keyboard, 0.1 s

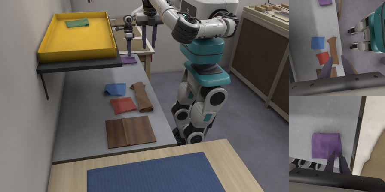R -108 728 1655, 3 98 -19, -17 19 97, 17. L 28 443 1113, -1 100 7, 98 0 20, 36. Base. Camera 756, 1 56 83, 100 -1 0

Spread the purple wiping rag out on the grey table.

R> f2 w1
